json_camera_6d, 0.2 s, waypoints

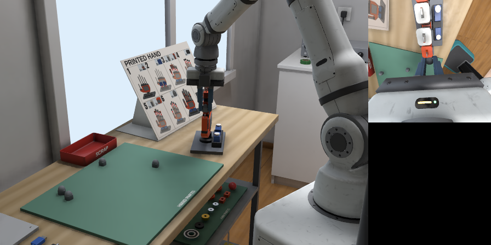R 65 -48 1346, 1 93 36, 99 4 -13, 18. Base. Camera 600, 0 -93 -36
{"arm": {"position": [0.065, -0.048, 1.346], "rotation": [0.139, -0.354, 0.925, 0.990, 0.045, -0.132], "gripper": 0.018}, "base": [0.000, 0.000, 0.000]}

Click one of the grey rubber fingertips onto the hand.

{"arm": {"position": [0.064, -0.043, 1.348], "rotation": [0.140, -0.354, 0.925, 0.990, 0.045, -0.132], "gripper": 0.000}, "base": [0.000, 0.000, 0.000]}
